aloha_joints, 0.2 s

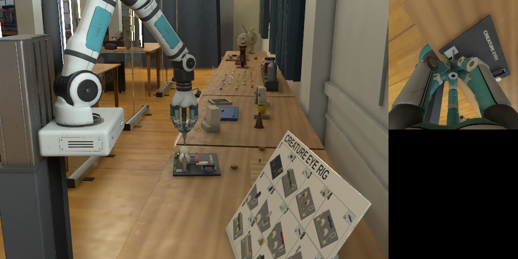R joints -41 16 124 0 40 129, 380 283 116, 0 1 -100, 3 -100 -1, 10, tips 0 -13 145, 13 -5 146, 8 10 145, -8 10 145, -12 -4 145. Torso joints 656. Base. Camera 401 -1312 551, 1 96 -26, 100 -1 0
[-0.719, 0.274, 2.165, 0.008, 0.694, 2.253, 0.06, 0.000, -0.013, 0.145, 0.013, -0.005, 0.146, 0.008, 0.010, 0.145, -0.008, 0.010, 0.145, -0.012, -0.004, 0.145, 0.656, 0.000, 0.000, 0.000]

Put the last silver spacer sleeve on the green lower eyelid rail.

[-0.719, 0.283, 2.166, 0.008, 0.684, 2.253, 0.00, 0.000, -0.004, 0.140, -0.004, 0.002, 0.135, -0.001, -0.002, 0.136, 0.004, -0.003, 0.134, 0.000, -0.002, 0.138, 0.656, 0.000, 0.000, 0.000]
